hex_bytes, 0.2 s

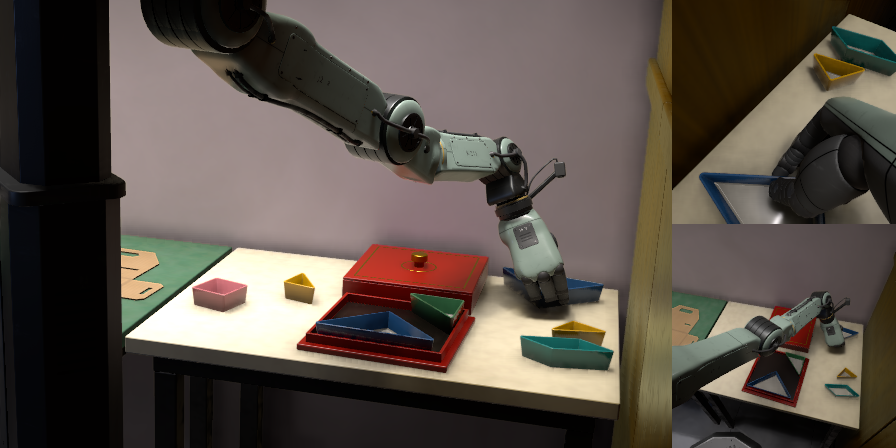R 416 584 1767, 42 82 38, 8 38 -92, 0, tips 19 48 148, 23 65 150, 8 53 77, -13 50 69. Base. Camera 609, 1 26 97, 100 -4 0

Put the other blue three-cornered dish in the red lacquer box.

8227E17C0800800800FFF80080080080080080080080C7F5800800800800800800
